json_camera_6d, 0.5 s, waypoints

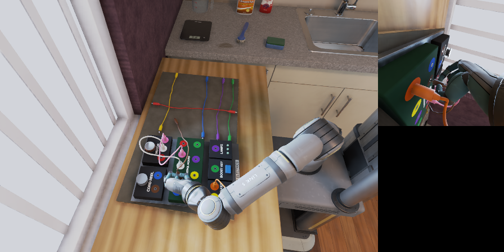R -37 152 716, 5 -31 95, -100 -9 2, 2, tips 13 27 91, 17 46 93, 5 38 52. Base. Camera 1623, -1 -61 -79
{"arm": {"position": [-0.037, 0.152, 0.716], "rotation": [-0.076, 0.948, 0.310, -0.996, -0.088, 0.023], "gripper": 0.002, "thumb": [0.013, 0.027, 0.091], "index": [0.017, 0.046, 0.093], "middle": [0.005, 0.038, 0.052]}, "base": [0.000, 0.000, 0.000]}

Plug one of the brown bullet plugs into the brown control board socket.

{"arm": {"position": [-0.036, 0.156, 0.716], "rotation": [-0.074, 0.948, 0.311, -0.996, -0.086, 0.025], "gripper": 0.000, "thumb": [0.015, 0.042, 0.084], "index": [0.019, 0.033, 0.084], "middle": [0.005, 0.038, 0.053]}, "base": [0.000, 0.000, 0.000]}
